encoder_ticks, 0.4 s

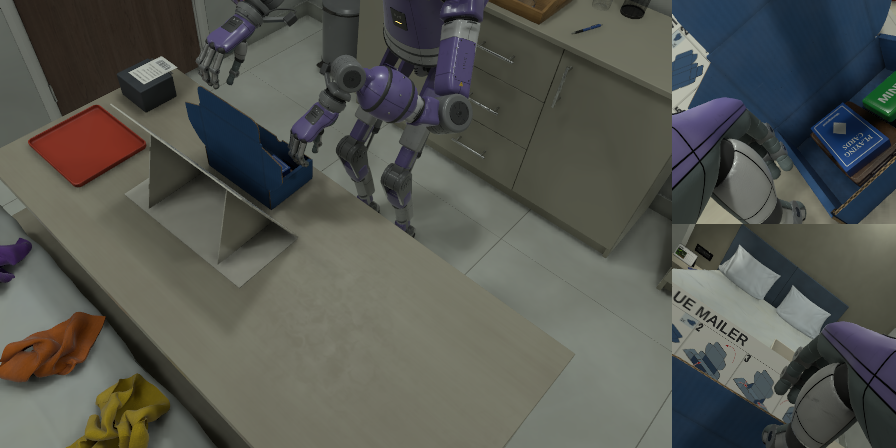R joints 109 22 -65 94 30 -85 60, 658 -30 307, 36 0 -93, 93 0 36, 30, tips 15 24 124, 21 69 125, 4 70 126, -12 70 122. L joints 66 28 -32 109 31 -91 28, 555 126 120, -1 0 -100, -98 20 1, 31, tips 15 -24 124, 21 -70 125, 4 -70 125, -13 -70 122. Torso joints 417. Base. Camera 1312 852 1121, -49 -41 -77, -66 75 3
3282,2296,1309,3113,2392,1081,2730,30,15,24,124,21,69,125,4,70,126,-12,70,122,2800,2367,1681,3290,2397,1012,2371,31,15,-24,124,21,-70,125,4,-70,125,-13,-70,122,417,0,0,2048

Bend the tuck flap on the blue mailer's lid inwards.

3278,2285,1307,3065,2365,1131,2717,30,15,24,124,21,69,125,4,69,126,-12,70,122,2789,2338,1654,3285,2336,1013,2416,31,15,-24,124,20,-70,125,4,-70,125,-13,-70,122,417,0,0,2048
